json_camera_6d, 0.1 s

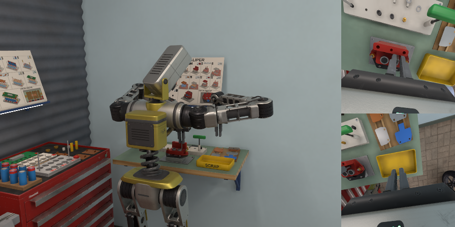R 264 114 1800, 6 95 32, 93 6 -37, 9. L 66 165 1930, 7 94 32, 93 6 -37, 10. Base. Camera 651, -1 -98 -20
{"right": {"position": [0.264, 0.114, 1.800], "rotation": [0.368, -0.321, 0.873, 0.928, 0.062, -0.369], "gripper": 0.009}, "left": {"position": [0.066, 0.165, 1.930], "rotation": [0.369, -0.323, 0.872, 0.927, 0.056, -0.371], "gripper": 0.010}, "base": [0.000, 0.000, 0.000]}

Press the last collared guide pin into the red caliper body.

{"right": {"position": [0.264, 0.114, 1.800], "rotation": [0.369, -0.320, 0.872, 0.927, 0.063, -0.369], "gripper": 0.009}, "left": {"position": [0.066, 0.161, 1.929], "rotation": [0.369, -0.323, 0.871, 0.927, 0.058, -0.371], "gripper": 0.019}, "base": [0.000, 0.000, 0.000]}
